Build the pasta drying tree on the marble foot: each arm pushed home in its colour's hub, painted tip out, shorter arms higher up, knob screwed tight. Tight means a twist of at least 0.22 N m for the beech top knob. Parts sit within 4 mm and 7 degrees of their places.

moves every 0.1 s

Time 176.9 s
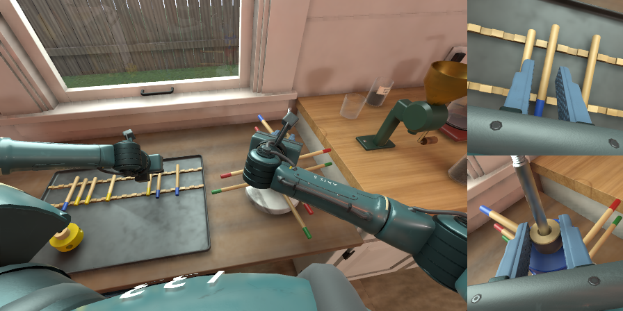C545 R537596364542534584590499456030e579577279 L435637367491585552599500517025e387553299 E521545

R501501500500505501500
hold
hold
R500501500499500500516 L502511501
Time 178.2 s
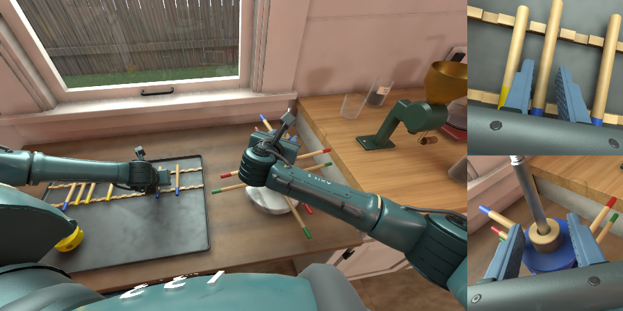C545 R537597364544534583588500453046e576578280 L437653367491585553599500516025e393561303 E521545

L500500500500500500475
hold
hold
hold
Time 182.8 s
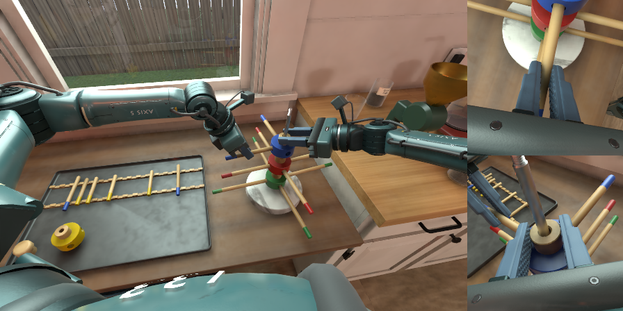C545 R534597363417535543546500589030e604545277 L514605355550585516531500405011e414553323 E521545

R492510498 L524497507
R491510498 L523497506502501496500
R490510497 L519497505
hold
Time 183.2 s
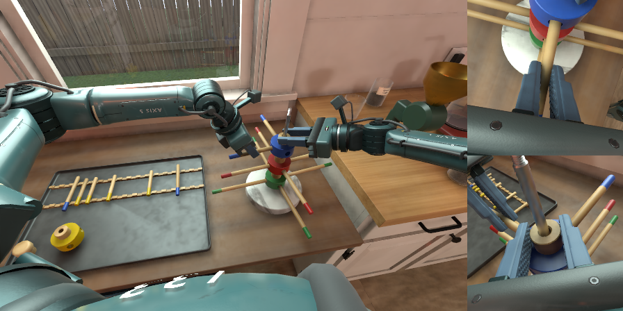C545 R534597363417535543546500589030e604545277 L517604356550585517531500405011e417553325 E521545

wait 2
R495505499499498500500 L507499502501501498500
R498502500499499501500 L502500501500500499500
R498503500
R496506499499499500500 L505500501501500499500
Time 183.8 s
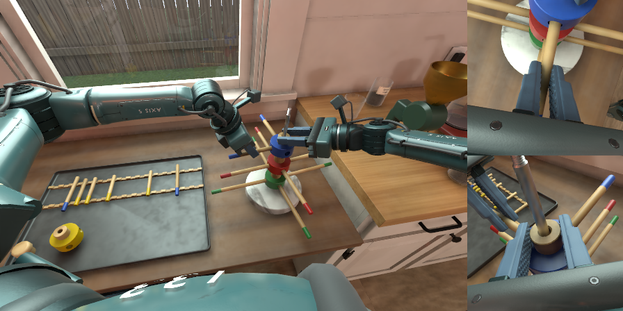C545 R534597363416534543546500589030e604545277 L516604355550585516531500405011e417553325 E521545

R495508499 L507499502501500498500
R494509498498499499500 L509499502
R493510498 L510498499501494497500
L511498498501490497500
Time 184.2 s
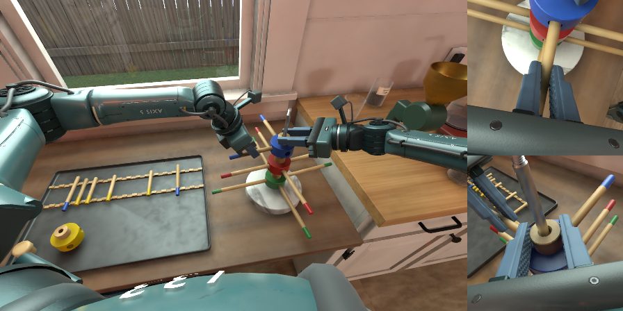C545 R534597363417535543546500589030e604545277 L517604355549585519535501406011e418553325 E521545

L510498501501499497500
R493510498498499500500 L508498506501509497500
L507498509501514497500e503497502
L507498509501514497500
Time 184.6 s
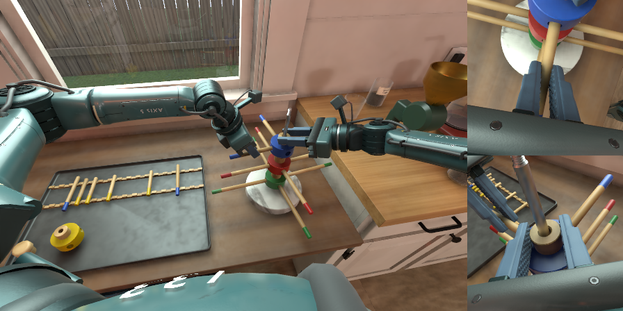C545 R534597363417535543546500589030e604545277 L517604356550585517530501405011e418552325 E521545

L509498505501504497500
L510498499501493497500
L511498497501488497500
L511498497501488497500
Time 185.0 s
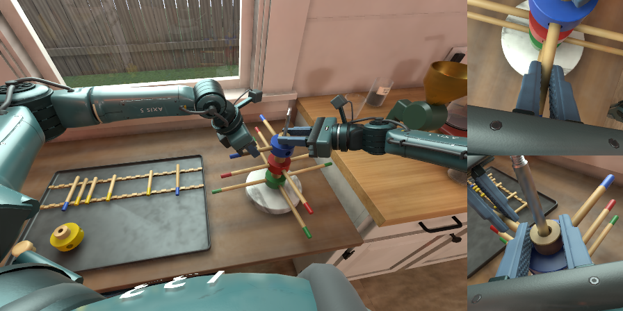C545 R534596363417535543546500589030e604545277 L517604356550585517531501405011e418552325 E521545

L510498501501498497500
L508498506500508497500
L508498509501513497500
L508498508501512497500
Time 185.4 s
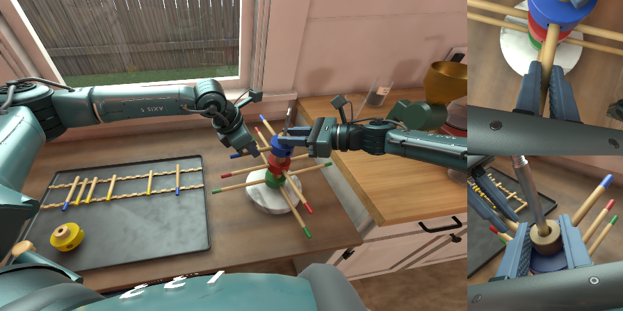C545 R534596363417535543546500589030e604545277 L517604356551585515527500404011e418552325 E521545

L509498504501502497500
L510498499502493498500
L511498497501489498500
L511498498501490497500
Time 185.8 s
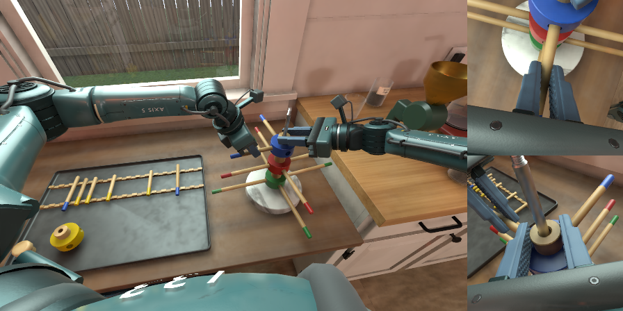C545 R534596363417535543546500589030e604545277 L518604356549585519534501406011e418552326 E521545

L510499502501499497500
L508499506501507497500
L508498506501507497500
Le502498501
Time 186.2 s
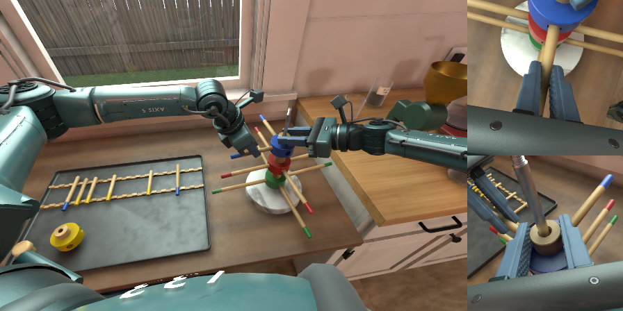C545 R534596363417535543546500589030e604545277 L518604356550585517531501405011e418552326 E521545

L509498503501501497500
hold
R494509498 L508499503
R496507499499498500500 L504500502501500498500
R499504500500499500500 L501501501500500500511
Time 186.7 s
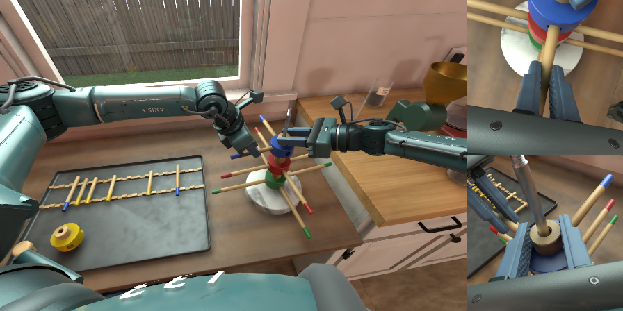C545 R534597363417535543546500589030e604545277 L518605356550585517531501405011e418552326 E521545

R499502500 L500501500
R500501500 L499500500
L496492499
L493483499500499500500
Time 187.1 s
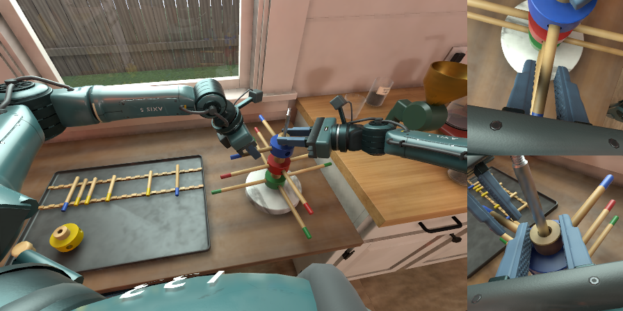C545 R533597363416534543546500589030e604545276 L517603355550585517531501405022e417551325 E521545

R500500500500504500500 L486478501500494500500
R500501501500509500500 L476479504500488500500
R500501501500514500500 L466487507500481500503
R501501501500518501500 L459496511500476499500
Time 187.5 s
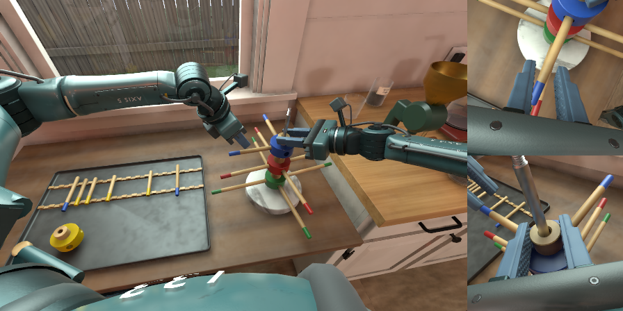C545 R533597363421535550554500584030e607545274 L509595356547585523543501410022e409547321 E521545

R501501502500520501500 L455502512500474499500
R501501501499521500500 L455504512500473500500
R501501501499521500500 L457511511500473500500e480498484
R501501501500521501500 L457520511500473500500e483501485
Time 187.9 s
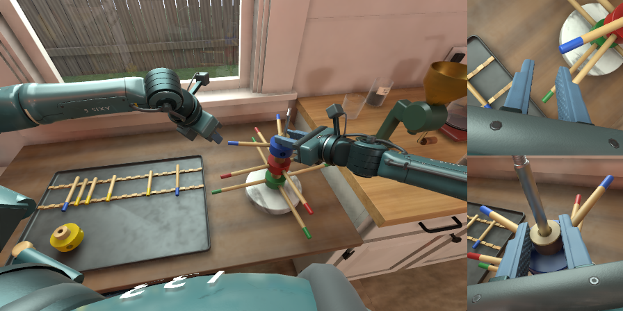C545 R534597364440535572577500564030e611554269 L490596362535585540575501434025e398547313 E521545

R502501501500521500500e496537492 L458530510500474500500e488505486
R502501501499521500500 L459540509500474500500
R502501501499521501500 L460547509500473500500
R502501501500521501500 L460550508500473500500
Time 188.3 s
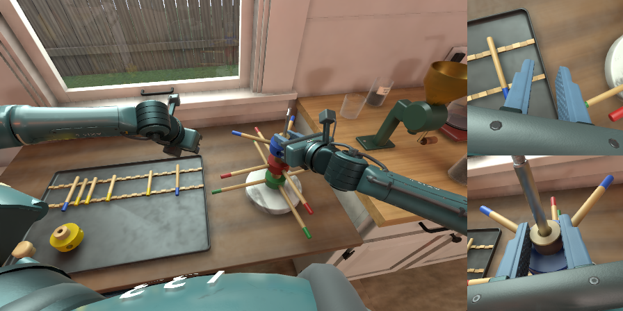C545 R535596364469534589595500533030e608568266 L469613366514585551596500474025e394550308 E521545

R502501501500521500500 L461550508500474500500
R501501500499521500500 L462548507500475500500
R501501500499521501500 L469539505500479500500
R502501500500521501500 L479527503500485500500
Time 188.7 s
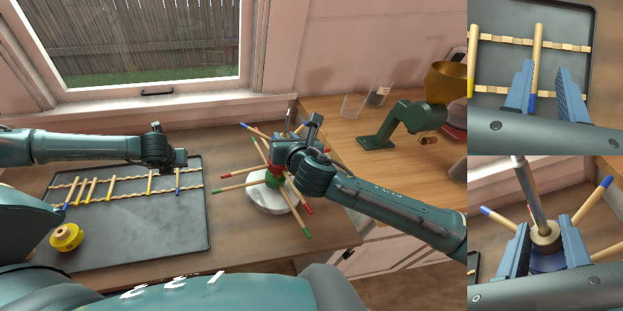C545 R535596364495534594600500505030e598576270 L455632369497585553600500507025e395557308 E521545

R502501500500521500500 L489513502500492500500
R502502500499521500500
R501502500499521501500
R501502499499520501500 L501500500
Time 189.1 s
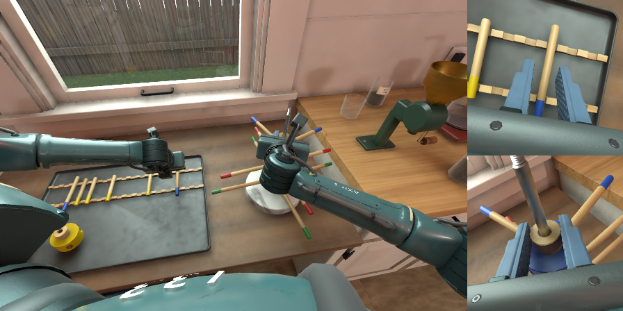C545 R536596364528534590595500470030e584579276 L450637370491585552599500517025e396558308 E521545

R501502499499516500500
R501502500499511500500
R501502500499506501500
hold
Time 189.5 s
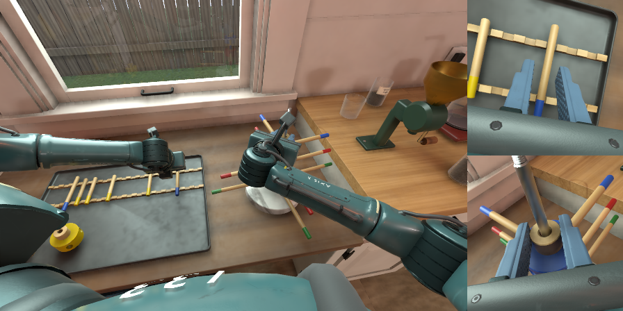C545 R537596364544534583588500453030e576580279 L451637370491585552599500517025e396558308 E521545

hold
R500502500499499500516 L502511500e506502505
L504522501
L505527501
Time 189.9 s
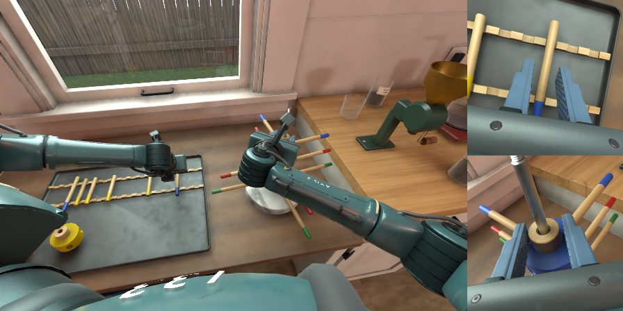C545 R537597364544534583588500453041e576580278 L452642370491585552599500517025e398560309 E521545

R500499501500500500500 L504528500
L502524499
L501517500
L500510500
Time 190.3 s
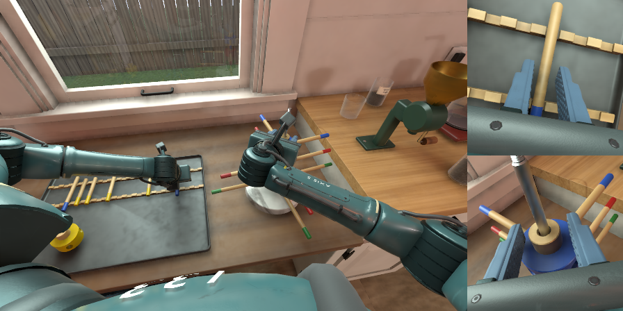C545 R537597364544534583588500453046e576580278 L453652370491585552599500517025e402565311 E521545

L500504500
hold
hold
L500500500500500501475
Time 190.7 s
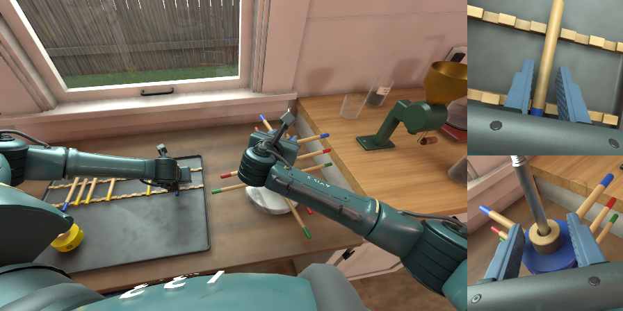C545 R537597364544534583588500453046e576580279 L453653370491585552599500517025e402566311 E521545

hold
hold
hold
hold
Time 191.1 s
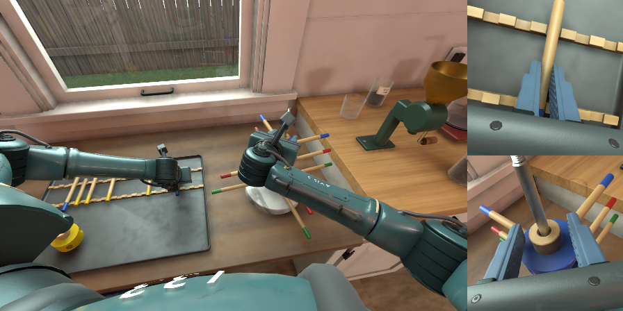C545 R537597364544534583588500453046e576580279 L453653370491585552599500517011e402566311 E521545

hold
R500500500500496500500 L500491500
R499500500500491500500 L501479500500502499500
R499500500500486500500 L505463498500507500500
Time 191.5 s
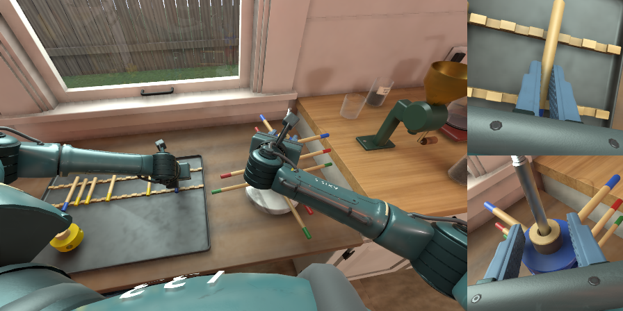C545 R536597364536534587592500461046e579580278 L453647370493585553599500514011e400564310 E521545

R499500501500481500500 L511451496500512500500
R499500501500479500500 L520446494500519500500e485474494
R499500500500479500500 L526447492500523500500
R498500500500479500500 L528447490499525500500
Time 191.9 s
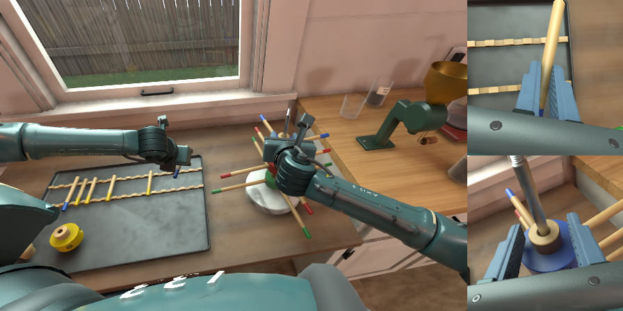C545 R536597364508535594600500492046e592578273 L462623367508585553599500484011e394553307 E521545

R498500500500479500500 L529447490499526500500
R498500500500479501500 L529449490500526500500
R498500500500479501500 L529452489500526500500
R498500500500478500500 L530461488500526500500
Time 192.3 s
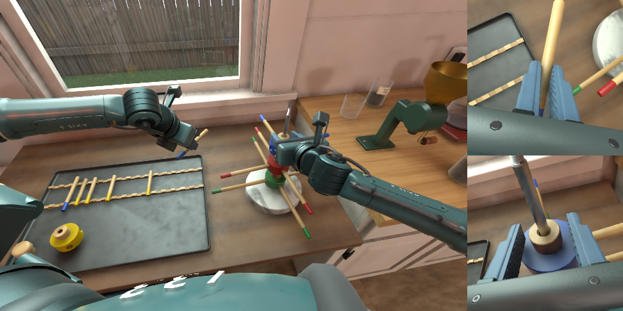C545 R535597364482534592598500519046e604572267 L473604362525585547587500452011e391547306 E521545

R498501500500479500500 L531471488500526500500
R498500500500479500500 L533482487500526499500e509494510
R497500499500479500500 L534490486499526500500
R498500499500479500500 L534496486500526500500
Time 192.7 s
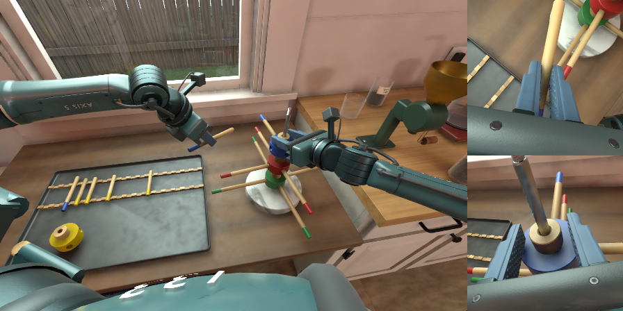C545 R534597364451534580585500553046e610562267 L489594356543585531558500419011e395544310 E521545

R498499499500479500500 L533500486500525500500
R499499499500479500500 L529507488500522500500
R498500499500479500500 L524513492500518500500
R498499499500478500500 L522518497500510500500
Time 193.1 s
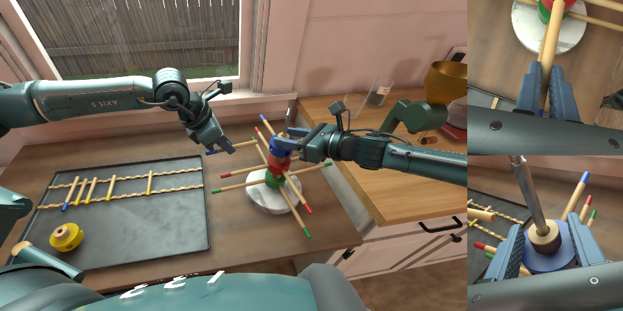C545 R534597364428534560564500577046e609547272 L502598351550585516531500405011e402546316 E521545

R498499498500479500500 L520520503500503500500
R499500498500483500500 L515517505
R499500498500489500474 L510511504
R499500498500494500500 L505505502
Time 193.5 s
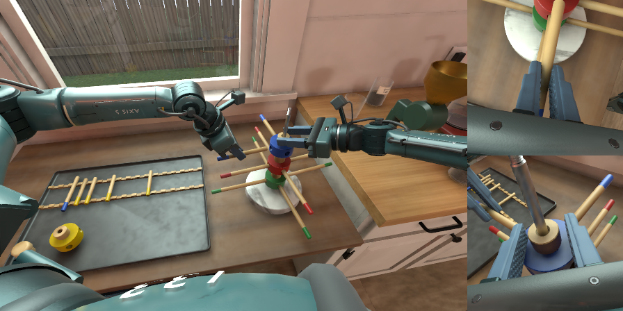C545 R534596363417534543546500589037e603543277 L508604353550585516530500405011e408550320 E521545

hold
R499500500
hold
hold
L500500500
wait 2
L503500500
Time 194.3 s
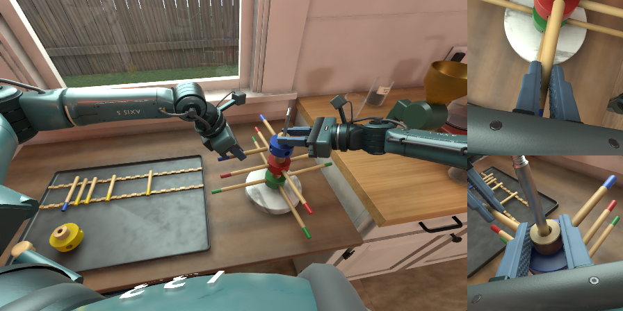C545 R533596363416534542545500589030e603543277 L508604353550585516530500405011e409550320 E521545

R500501500 L506500501
R499503500499500500500 L509499503
R499506500 L510499504e510497506
R497508499499500499500 L511499503501500499500
